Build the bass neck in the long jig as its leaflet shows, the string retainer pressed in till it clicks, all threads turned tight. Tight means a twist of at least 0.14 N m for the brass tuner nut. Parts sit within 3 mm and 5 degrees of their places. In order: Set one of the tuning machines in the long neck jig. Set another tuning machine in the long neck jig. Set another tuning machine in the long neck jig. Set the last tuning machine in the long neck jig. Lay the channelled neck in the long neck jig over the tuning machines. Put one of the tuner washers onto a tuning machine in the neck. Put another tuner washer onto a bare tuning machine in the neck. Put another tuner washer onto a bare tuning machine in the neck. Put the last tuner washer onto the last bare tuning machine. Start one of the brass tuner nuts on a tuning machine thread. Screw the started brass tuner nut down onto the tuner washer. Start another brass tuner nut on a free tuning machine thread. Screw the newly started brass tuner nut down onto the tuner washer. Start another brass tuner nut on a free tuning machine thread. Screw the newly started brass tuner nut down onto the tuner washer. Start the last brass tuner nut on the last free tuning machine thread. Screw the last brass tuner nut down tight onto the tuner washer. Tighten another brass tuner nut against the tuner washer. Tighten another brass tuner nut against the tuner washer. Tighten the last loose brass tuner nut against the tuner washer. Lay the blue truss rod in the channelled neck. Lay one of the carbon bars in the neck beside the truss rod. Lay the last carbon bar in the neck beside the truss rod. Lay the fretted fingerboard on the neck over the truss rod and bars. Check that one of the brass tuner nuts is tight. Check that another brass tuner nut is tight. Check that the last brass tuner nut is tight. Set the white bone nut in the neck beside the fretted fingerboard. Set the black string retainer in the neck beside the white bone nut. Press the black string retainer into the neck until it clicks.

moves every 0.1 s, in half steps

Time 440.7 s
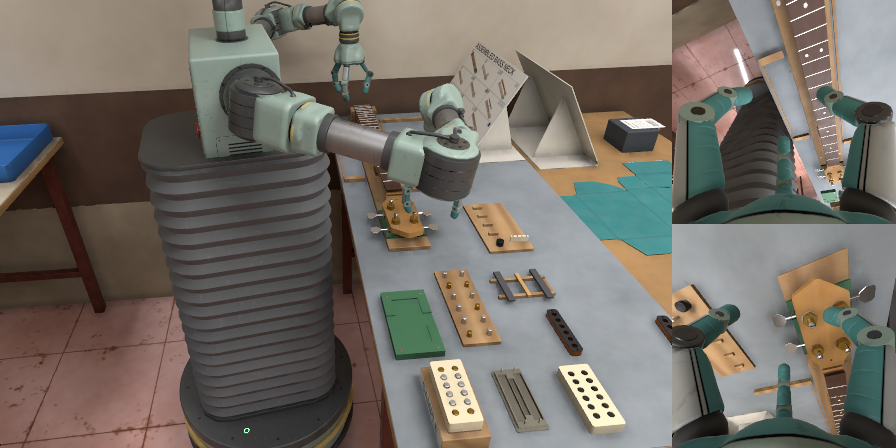C533 R550654505500600500430499572097t500439647i548527647m453527647e539595435 L506630638501600500596499527081t500549647i542476646m458475647e444585671

R537498491500516500500t500508500i490494499m510494498
R537500491500516500500t500509500i490494495m510494494
R536500492502518499500t500509500i490494490m510494490
R536502492500518497500t500508500i489494487m511494488
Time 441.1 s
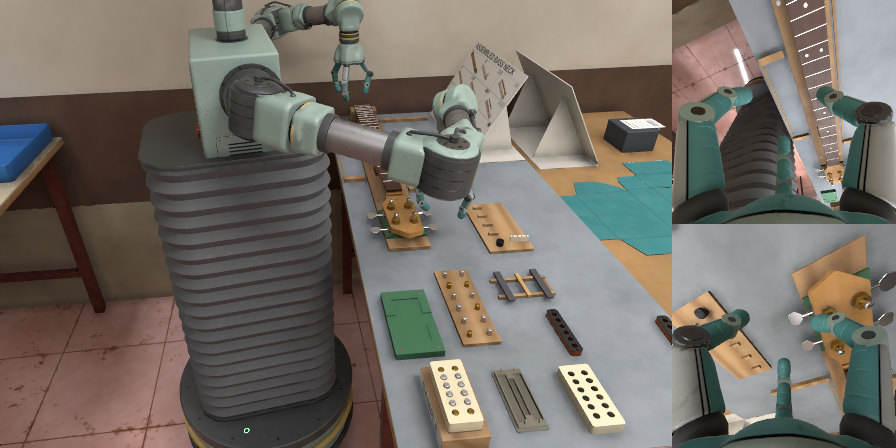C533 R556654504499600500436499577073t500449647i536521644m465520643e539595435 L506630638501600500596499527081t500549647i542476646m458475647e444585671

R536502492500518497500t500511494i490494491m510494492
R537502491500516500500t500512490i490494495m510494496
R536502492500516500500t500512488i491495499m508495499
R536502492500516500500t500511492i490494500m510494500
